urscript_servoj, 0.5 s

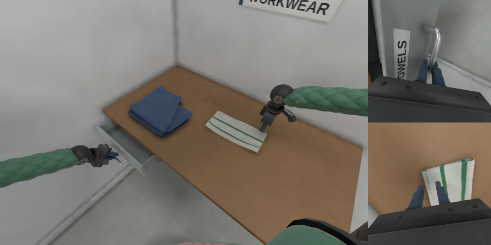R joints 78 78 -104 113 -103 68 -4, 608 -509 862, 0 0 -100, -67 74 0, 30. L joints 58 60 -100 104 56 -22 -82, 680 281 691, 38 -46 -81, -52 62 -59, 12. Torso joints 756. Base. Head -10 48. Camera 140 -15 1513, 65 -12 -75, -17 -98 0
servoj([1.3691, 1.3613, -1.8069, 1.9770, -1.7968, 1.1816, -0.0685]) # right
rq_move(185) # right
servoj([1.0038, 1.0489, -1.7427, 1.8170, 0.9775, -0.3870, -1.4348]) # left
rq_move(227) # left
set_torso([0.756])
set_base([0.000, 0.000, 0.0000])
set_head([-0.1748, 0.8362])

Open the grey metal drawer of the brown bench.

servoj([1.3686, 1.3604, -1.8071, 1.9758, -1.7967, 1.1812, -0.0687]) # right
servoj([0.9981, 1.1422, -1.7756, 1.8630, 1.0016, -0.3390, -1.4985]) # left
rq_move(237) # left
set_base([0.000, 0.000, -0.0002])
